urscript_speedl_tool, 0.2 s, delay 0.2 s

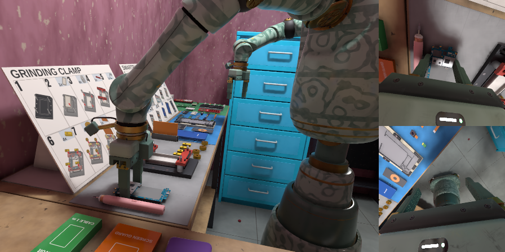R 236 160 1166, 0 100 0, 70 0 71, 110. L -113 293 510, 0 100 0, 21 0 98, 55. Base. Camera 310, 2 27 96, 100 -7 0

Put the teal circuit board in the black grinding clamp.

speedl(in_tool([0.000, 0.000, 0.000, 0.00, 0.00, 0.00]), a=5) # right
rq_move(0) # right
speedl(in_tool([-0.006, 0.115, -0.103, 0.00, 0.00, 0.00]), a=5) # left
rq_move(140) # left
set_base([0.000, 0.000, 0.00])
